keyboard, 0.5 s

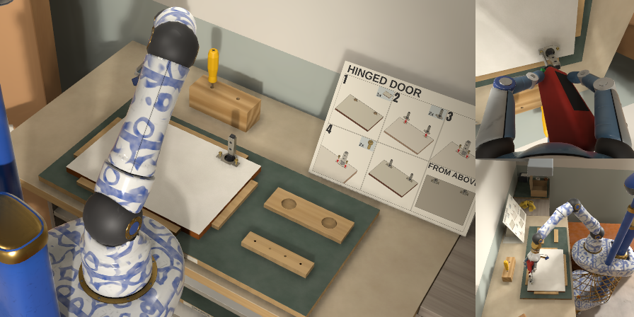R -147 1236 1587, -14 94 30, -34 -33 88, 43, tips 0 -27 145, 23 18 145, -27 15 145. Base. Camera 1411, 3 68 73, 100 -4 0

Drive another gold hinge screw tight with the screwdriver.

> d2 r17 s4 e1 x15 index 1 0 1 middle 0 1 0
